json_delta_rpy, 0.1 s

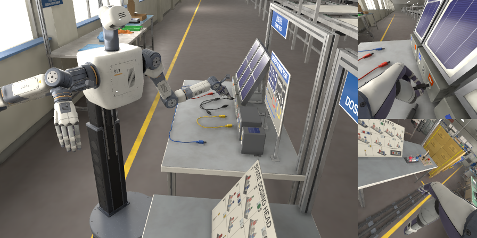R 363 -422 325, 0 0 -100, 91 -42 0, 96, tips 15 -12 123, 21 106 124, 4 106 125, -13 107 122, -28 104 102. L 223 844 55, 47 39 -79, 63 -78 -1, 4, tips 15 -32 124, 16 -57 126, 7 -45 63, -10 -43 56, -22 -42 51. Base. Camera 1236 -849 863, -59 67 -45, 75 66 0

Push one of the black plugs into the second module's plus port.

{"left": {"grip": 0.00}}
